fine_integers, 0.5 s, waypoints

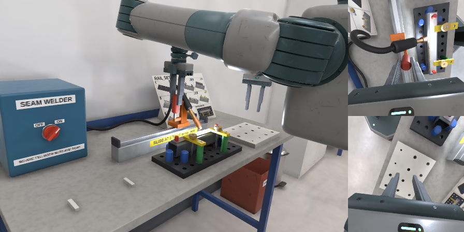R 450 -397 158, 0 0 -100, 96 30 0, 44. L 624 -29 201, 0 1 -100, -100 0 0, 30. Base. Camera -98 726 444, 67 -69 -28, -71 -71 6
45048,-39679,15775,-18632,-25288,-36,4360,62427,-2885,20084,-22138,22235,80,2974,0,0,0

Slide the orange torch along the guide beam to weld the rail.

45057,-39714,15753,-18633,-25290,-28,4360,62366,-3632,20184,-22143,22290,67,40,-1,3,3
